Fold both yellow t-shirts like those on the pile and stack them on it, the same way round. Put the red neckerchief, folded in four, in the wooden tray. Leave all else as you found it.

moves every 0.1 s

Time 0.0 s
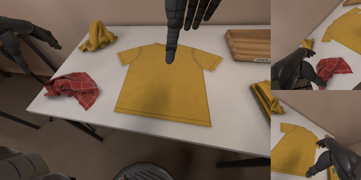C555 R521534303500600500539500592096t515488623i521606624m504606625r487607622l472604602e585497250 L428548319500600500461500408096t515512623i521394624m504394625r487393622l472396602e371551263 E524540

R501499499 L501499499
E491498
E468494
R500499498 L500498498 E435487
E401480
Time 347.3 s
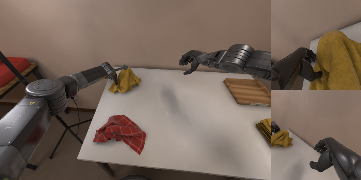C546 R564584368474592530486466593043t515518624i521575626m504575626r487576622l473578609e628538270 L468637405511599512525509404043t516482624i521424625m504425625r488424621l473422610e434569308 E500542

R499499499 L500502499t499499500
hold
hold
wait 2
R498499500
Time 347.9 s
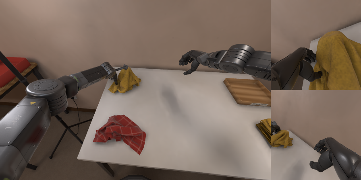C546 R564584368474592530485466593043t515518624i521575626m504575626r487576622l473578609e628538270 L468637405511599512525508404043t515482624i521424625m504425625r488424621l473422610e435569308 E500542

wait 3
Lt500497500i500502500m500502500r500502500
Lt500495500i500504500m500504500r500504500l500503500
Lm500504500r500504500
Lt500496500i500504500m500504500r500504500
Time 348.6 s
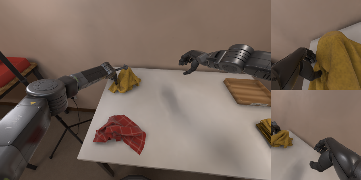C546 R564584368474592530485466593043t515518624i521575626m504575626r487576622l473578609e628538270 L468637405511599512525508404036t515479624i521428625m504428625r488427621l473424610e435569308 E500542

Lt500496500i500504500m500504500r500504500l500503500
Li500504500m500504500r500504500
Lt500496500i500504500m500504500r500504500l500503500
Lt500496500i500504500m500504500r500504500l500503500
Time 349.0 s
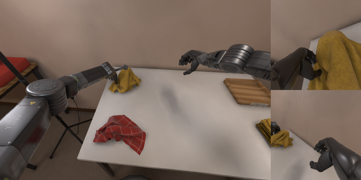C546 R564584368474592530485466593043t515518624i521575626m504575626r487576622l473578609e628538270 L468637405511599512525509404028t515476624i521432625m504433625r488432621l473427610e435569308 E500542

Lt500496500i500504500m500504500r500504500l500504500
Lt500496500i500504500m500504500r500504500l500504500
Lt499496500i500504500m500504500r500504500l500504500
Lt499496500i500504500m500504500r500504500l500505500
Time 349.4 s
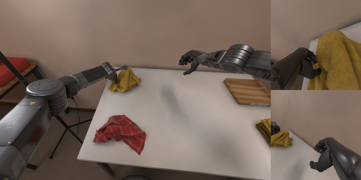C546 R564584368474592530485466593043t515518624i521575626m504575626r487576622l473578609e628538270 L468637405511599512525509404019t516471624i521437625m504437625r488437621l473432610e435569308 E500542

Lt499496500i500504500m500505500r500504500l500506500
Lt500496500i500504500m500505500r500504500l500506499
Lt500496500i500505500m500505500r500504500l500506499
Lt500496500i500505500m500505500r500504500l500506500
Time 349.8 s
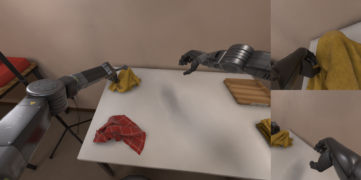C546 R564584368474592530485466593043t515518624i521575626m504575626r487576622l473578609e628538270 L468637405511599512525509404010t515467624i521441625m504443625r488442621l473439609e435569308 E500542

Lt500496500i500505500m500505500r500504500
Lt499496500i500506500m500505500r500504500l500505500
Lt499496500i500506500m500505500r500504500l500506500
Lt499495500i500506499m500505500r500504500l500506500
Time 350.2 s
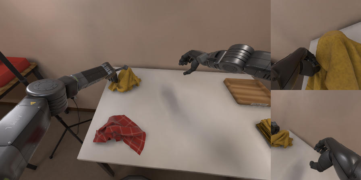C546 R564584368474592530485466593043t515518624i521575626m504575626r487576622l473578609e628538270 L468637405511599512525509404001t515464625i521447626m504449626r488446621l472445609e435569308 E500542

Lt500494500i500507498m500505500r500505500l500505500
Lt500496499i500504498m500502499r500505500l500504500
Lt501481493i498512495m501506496r500504500
Lt503466484i497520491m501511494
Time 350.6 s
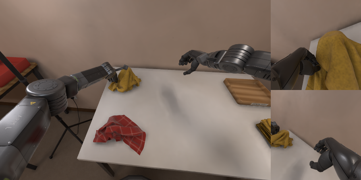C546 R564584368474592530485466593043t515518624i521575626m504575626r487576622l473578609e628538270 L468637405511599512525509404000t515463625i522448626m504450626r488452622l472451610e435569308 E500542

Lt506457475i496526487m501514492
hold
hold
hold
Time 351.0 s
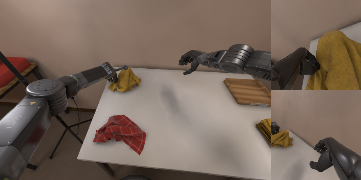C546 R564584368474592530485466593043t515518624i521575626m504575626r487576622l473578609e628538270 L468637405511599512525509404000t516461625i522448626m505451626r488453621l472451610e435569308 E500542

Lm500513493
hold
hold
Lt505458476i496527486
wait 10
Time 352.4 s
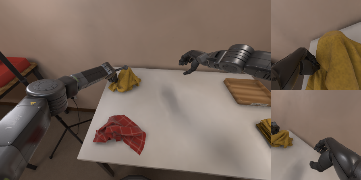C546 R564584368474592530485466593043t515518624i521575626m504575626r487576622l473578609e628538270 L468637405511599512525509404000t516461625i522448626m504453625r488453621l472451610e435569308 E500542

L498497498
L498493498e498493501
L499486499e497489502
L500481499
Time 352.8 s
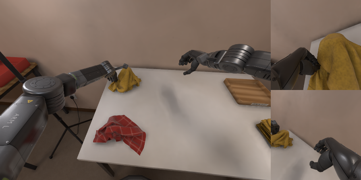C546 R564584368474592530485466593043t515518624i521575626m504575626r487576622l473578609e628538269 L468634405511599512525509404000t516461625i522448626m504453625r488453621l472451610e434567307 E500542

L499476499
L498474498
L499472498501501500500
L500473498502502500500
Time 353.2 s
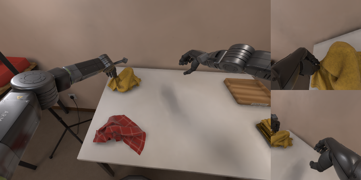C546 R564584368474592530485466593043t515518624i521575626m504575626r487576622l473578609e628538269 L468624405511599513524510404000t516461625i522448626m504453625r488453621l472451610e430562308 E500542

L500473498504503501500
L501474496504503501500
L502474495504503501500e489484497
L503473494504503500500
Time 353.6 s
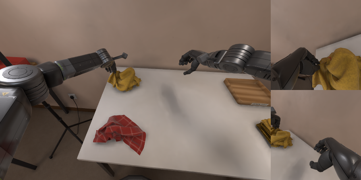C546 R564584368474592530485466593043t515518624i521575626m504575626r487576622l473578609e629538269 L469614404510598518520516403000t516461625i522448626m504453625r488453621l472451610e425556307 E500542

L503476494504503501500
L503479494504503500500
L502484495
L500488497502501500500
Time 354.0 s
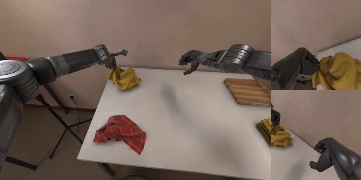C546 R564584368474592530485466593043t515518624i521575626m504575626r487576622l473578609e628538269 L470607402510597522517520404000t516461625i522448626m504453625r488453621l472451610e421552306 E500542

L500493498
hold
hold
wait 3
L498500499
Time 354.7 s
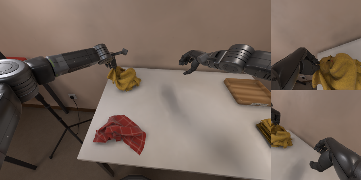C546 R564584368474592530485466593043t515518624i521575626m504575626r487576622l473578609e628538269 L471605402510597523517521404000t516461625i522448626m504453625r488453621l472451610e421551305 E500542

hold
hold
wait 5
R500498498 L500493498
R502497497 L501486497501501500500
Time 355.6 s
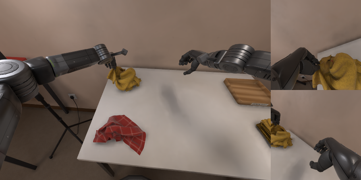C546 R564584368474592530485466593043t515518624i521575626m504575626r487576622l473578609e629538269 L470605402510597523517521404000t516461625i522448626m504453625r488453621l472451610e420551305 E500542

R506495495501500500500 L504477497502502500500
R508495493502500500500 L506471496503502500500e499485499
R510494493502500501500 L508464495503502501500e499482498
R510493493502500501500 L508460494503503501500e499480498
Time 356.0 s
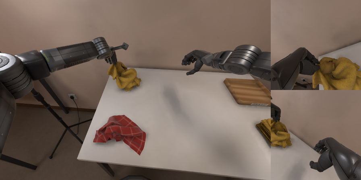C546 R567583366474591531485464592043t515518624i521575626m504575626r487576622l473578609e631539266 L472596401510596525515524404000t516461625i522448626m504453625r488453621l472451610e419546305 E500542

R510493492502500500500 L508459494503503500500e498482497
R509493492503500500500 L508457495503503500500e499481496
R509494492 L508458494503503500500e501481497
R508494492502500500500 L508458494503503500500
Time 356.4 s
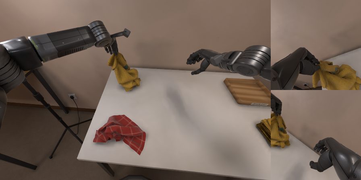C546 R571580363473590535486461591043t515518624i521575626m504575626r487576622l473578609e633540260 L476577399511595529510528405000t516461625i522448626m504453625r488453621l472451610e419538303 E500542

R506493492502500500500 L507459493503503500500
R505493493503500500500 L507458493503503500500
R505493493503499500500 L507458493504502500500
R504493492 L508458493504502500500e504482496
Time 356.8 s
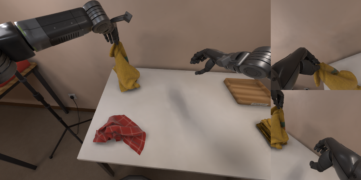C546 R574578361473589538486458589043t515518624i521575626m504575626r487576622l473578609e635541256 L480561397512594533507533406000t516461625i522448626m504453625r488453621l472451610e419531302 E500542

R504493492502499501500 L508459492503502500500e505479495
R504493493502499501500 L507458492503502501500
R504493493502499500500 L507457491504502500500
R503494493502498500500 L506458492504503500500
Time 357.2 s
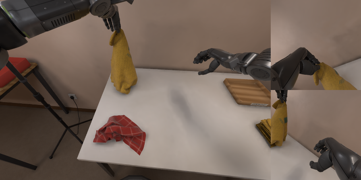C546 R576576359472587539485455588043t515518624i521575626m504575626r487576622l473578609e637543252 L483545395512592538504537407000t516460625i522448626m504453625r488453621l472451610e421524300 E500542

R503494493502499500500 L504459493503502500500
R504494493502499501500 L504457493503502500500
R505494494502499500500 L505458493503502500500e509482494
R506494494502498500500 L504457493503501500500
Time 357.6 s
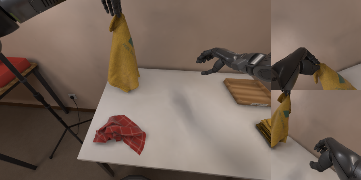C546 R578574357471586541484453587043t515518624i521575626m504575626r487576622l473578609e638544249 L485530393513590541501541409000t516460625i522448626m504453625r488453621l472451610e423518298 E500542

R506495494502498500500 L503457494504501500500
R506495494 L502457494
R505495495501499500500 L501462495503501500500
R504495496501499500500 L500466495503500500500
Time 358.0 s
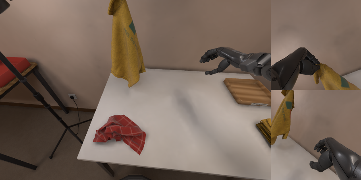C546 R581572355470585542482451585043t515518624i521575626m504575626r487576622l473578609e639545245 L487511391514589544500545411000t516460625i522448626m504453625r488453621l472451610e428511296 E500542

R504497497501499500500 L500474496
R503498497501499500500 L499480497502500499500
R501498498 L499490498
hold
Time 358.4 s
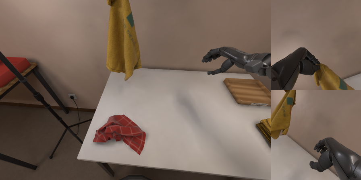C546 R582571354469585543481450584043t515518624i521575626m504575626r487576622l473578609e639546244 L487504390514587547500547412000t516460625i522448626m504453625r488453621l472451610e430509295 E500542

hold
L499499499
hold
hold
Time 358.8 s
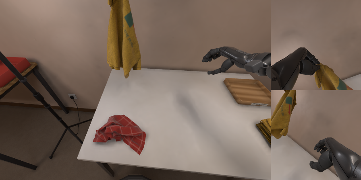C546 R582571354469585543481450584043t515518624i521575626m504575626r487576622l473578609e639546244 L488504390514587547500547412000t516460625i522448626m504453625r488453621l472451610e430509295 E500542

hold
hold
hold
hold
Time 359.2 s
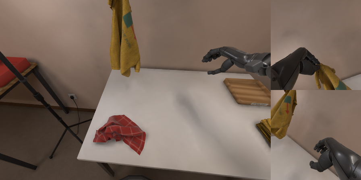C546 R582571354469585543481450584043t515518624i521575626m504575626r487576622l473578609e639546244 L488504390514587547500547412000t516460625i522448626m504453625r488453621l472451610e430509295 E500542

hold
hold
hold
hold
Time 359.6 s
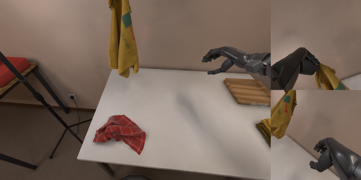C546 R582571354469585543481450584043t515518624i521575626m504575626r487576622l473578609e639546244 L488504390514587547500547412000t516460625i522448626m504453625r488453621l472451610e430509295 E500542

hold
hold
hold
hold
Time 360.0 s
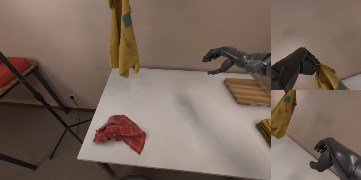C546 R582571354469585543481450584043t515518624i521575626m504575626r487576622l473578609e639546244 L488504390514587547500547412000t516460625i522448626m504453625r488453621l472451610e430509295 E500542

hold
hold
hold
B500497500
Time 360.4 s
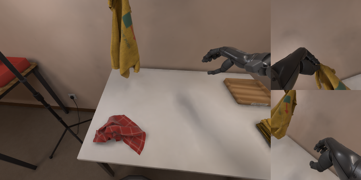C546 R582571354469585543481450584043t515518624i521575626m504575626r487576622l473578609e639546244 L488504390514587547500547412000t516460625i522448626m504453625r488453621l472451610e430509295 E500542

B499490498
B497480496
L503498498500500501500 B495469494
B493459492
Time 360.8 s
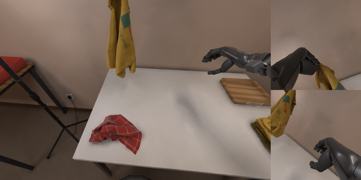C547 R583571354470585543481450585043t515518624i521575626m504575626r487576622l473578609e641546243 L488504390515587546500547412000t516460625i522448626m504453625r488453621l472451610e432509295 E500542

B492451490
B491446489
B491442489
B491439488
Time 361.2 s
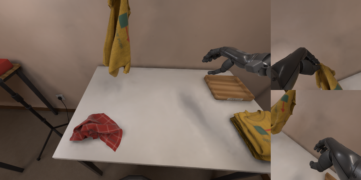C546 R583571354469585543481450584043t515518624i521575626m504575626r487576622l473578609e643546243 L488504390514587547500547412000t516460625i522448626m504453625r488453621l472451610e434509295 E500542

B491440488
B491441488
B491444489
B492450491
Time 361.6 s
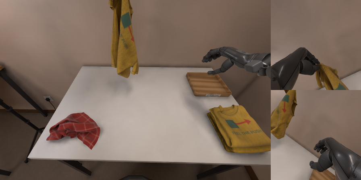C546 R582571354469585543481450585043t515518624i521575626m504575626r487576622l473578609e642546243 L487504390514587546500547412000t516460625i522448626m504453625r488453621l472451610e433509295 E500542

B493457492
B495466493
R496498500500500500500 B496475495
B498486497
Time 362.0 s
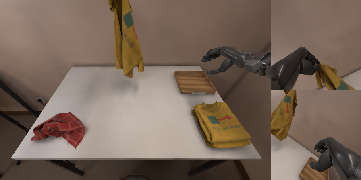C546 R581571354469585543481450584043t515518624i521575626m504575626r487576622l473578609e638546244 L487504390513587547500547412000t516460625i522448626m504453625r488453621l472451610e428509295 E500542

hold
hold
hold
hold
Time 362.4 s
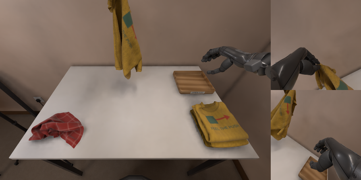C546 R582571354469585543481450584043t515518624i521575626m504575626r487576622l473578609e640546244 L487504390514587546500547412000t516460625i522448626m504453625r488453621l472451610e430509295 E500542

hold
hold
hold
hold
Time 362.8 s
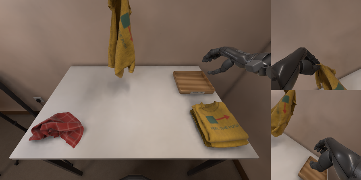C546 R582571354469585543481450585043t515518624i521575626m504575626r487576622l473578609e639546244 L488504390514587547500547412000t516460625i522448626m504453625r488453621l472451610e430509295 E500542

hold
hold
hold
hold
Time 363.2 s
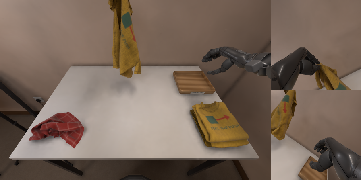C546 R582571354469585543481450585043t515518624i521575626m504575626r487576622l473578609e639546244 L488504390514587547500547412000t516460625i522448626m504453625r488453621l472451610e430509295 E500542

hold
hold
hold
hold
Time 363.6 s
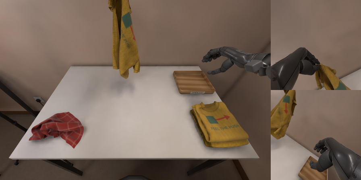C546 R582571354469585543481450585043t515518624i521575626m504575626r487576622l473578609e639546244 L488504390514587547500547412000t516460625i522448626m504453625r488453621l472451610e430509295 E500542

hold
hold
hold
hold
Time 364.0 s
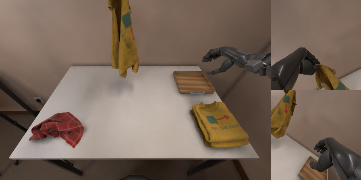C546 R582571354469585543481450585043t515518624i521575626m504575626r487576622l473578609e639546244 L487504390514587547500547412000t516460625i522448626m504453625r488453621l472451610e430509295 E500542

hold
hold
hold
hold
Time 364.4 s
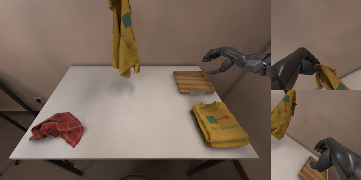C546 R582571354469585543481450585043t515518624i521575626m504575626r487576622l473578609e639546244 L487504390514587547500547412000t516460625i522448626m504453625r488453621l472451610e430509295 E500542

hold
hold
hold
hold
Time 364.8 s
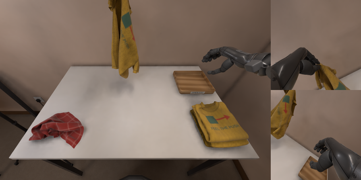C546 R582571354469585543481450585043t515518624i521575626m504575626r487576622l473578609e639546244 L487504390514587547500547412000t516460625i522448626m504453625r488453621l472451610e430509295 E500542

hold
hold
hold
hold
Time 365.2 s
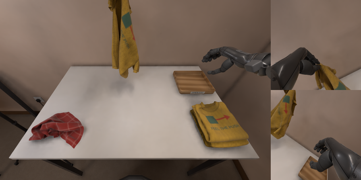C546 R582571354469585543481450585043t515518624i521575626m504575626r487576622l473578609e639546244 L487504390514587547500547412000t516460625i522448626m504453625r488453621l472451610e430509295 E500542

hold
hold
hold
hold
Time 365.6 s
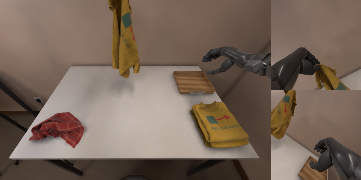C546 R582571354469585543481450585043t515518624i521575626m504575626r487576622l473578609e639546244 L487504390514587547500547412000t516460625i522448626m504453625r488453621l472451610e430509295 E500542

hold
R497499499499499501500 L498499498500502501500
R496500500498498502500 L498499497501504501500
R494501501496497503500 L498499496501507502500
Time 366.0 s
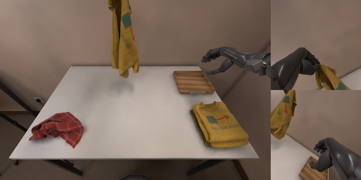C546 R582571354467585541481451585043t515518624i521575626m504575626r487576622l473578609e639546245 L487504390514587547497547412000t516460625i522448626m504453625r488453621l472451610e429509295 E500542

R491502501495496503500 L498499495501509503500
R489502501494494504500 L498500494501512504500
R488502502493493505500 L498500493501513505500
R488502503493493506500 L498499493501514505500
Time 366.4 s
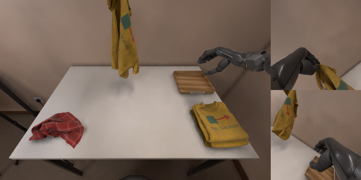C546 R579573355461586533477456587043t515518624i521575626m504575626r487576622l473578609e638544249 L487504388516588546484548414000t516460625i522448626m504453625r488453621l472451610e426511296 E500542

R488503503492494506500 L498499493502514505500
R488503503492494506500 L498500493502514505500
R487502503493493506500 L499500493501514505500
R486502503493493506500 L498499493501514505500
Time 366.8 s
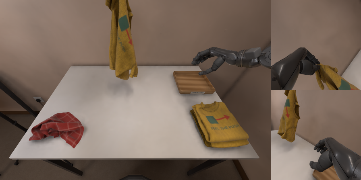C546 R574574356451585519473464589043t515518624i521575626m504575626r487576622l473578609e636544255 L487504386518588544464548420000t516460625i522447626m504453625r488453621l472451610e423514296 E500542

R486502503493493506500 L498499493501514505500
R486502504492493506500 L498500493501514505500
R486502504492494506500 L498500493501514504500
R486502504493494506500 L498500493502514504500
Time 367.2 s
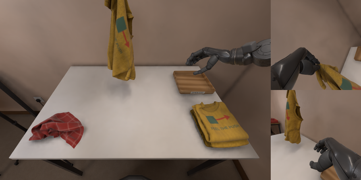C546 R568576357442582505467471590043t515518624i521575626m504575626r487576622l473578609e633544262 L487505384520589542445545430000t516460625i522447626m504454625r488453621l472451610e422516297 E500542

R486502504493495505500 L498500493503514504500
R486502504493496505500 L499499492503514504500e499503500
R485501504493496505500 L498499492503514503500
R485501504494496505500 L498499493504514502500
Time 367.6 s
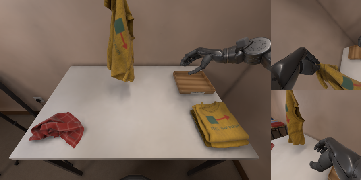C546 R562577359436576492462478590043t515518624i521575626m504575626r487576622l473578609e630545269 L487505381524588541429544445000t516460625i522447626m504454625r488453621l472451610e421518297 E500542

R485501505493497505500 L498500493504514502500
R485501506493497505500e490509516 L498501494504514503500
R485502506493497505500e489514518 L499500493504514503500
R485502505494496505500e489515516 L499500493504514502500
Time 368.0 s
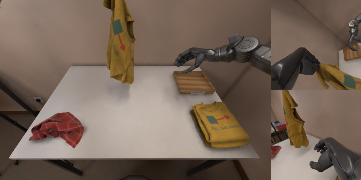C546 R556578361431570481459484590043t515518624i521575626m504575626r487576622l473578609e626549276 L487505379528587541418544463000t517460625i522447626m504454625r488453621l472451610e422520299 E500542

R485501506494496505500e487513517 L499500492504514502500
R484500506493497505500e486513518 L498500492504514502500
R483502506493497505500e485514518 L498500493504514503500
R485502506494497504500e485512516 L498500494504512503500
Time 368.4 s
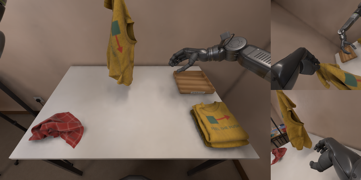C547 R550578363428563471455489589043t515518624i521575626m504575626r487576622l473578609e621554282 L487506376533585540411543483000t517460625i522447626m504454625r488453621l472451610e424521300 E500542

R487500505495497504500e486510514 L499499494504511502500
R490499503496498503500e489508511 L498499495502509501500
R492500502497499502500e492507507 L498500496501506501500
Re495504505 L499499497501503501500
